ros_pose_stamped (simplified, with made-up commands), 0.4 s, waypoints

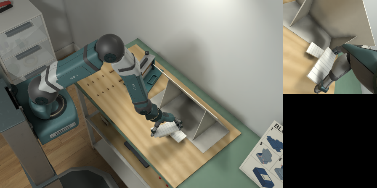R 478 -249 124, -11 -20 -97, 97 -22 -7, 96, tips 16 -22 118, 21 113 120, 4 112 122. Base. Camera -62 -895 1467, 33 52 -78, 83 -56 -2
pose: {position: {x: 0.4784, y: -0.2491, z: 0.1241}, orientation: {x: 0.774, y: 0.622, z: -0.109, w: 0.044}}
gripper: {position: 0.0960}
thumb: {thumb_x: 0.0157, thumb_y: -0.0221, thumb_z: 0.1179}
index: {index_x: 0.0212, index_y: 0.1126, index_z: 0.1203}
middle: {middle_x: 0.0036, middle_y: 0.1116, middle_z: 0.1220}
base: {forward: 0.0000, left: 0.0000, turn_left: 0.000}

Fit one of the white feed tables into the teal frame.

pose: {position: {x: 0.4844, y: -0.1759, z: 0.1499}, orientation: {x: 0.714, y: 0.688, z: -0.120, w: 0.045}}
thumb: {thumb_x: 0.0147, thumb_y: -0.0011, thumb_z: 0.1239}
index: {index_x: 0.0203, index_y: 0.0960, index_z: 0.1255}
middle: {middle_x: 0.0046, middle_y: 0.0996, middle_z: 0.1250}
base: {forward: 0.0001, left: 0.0000, turn_left: 0.000}
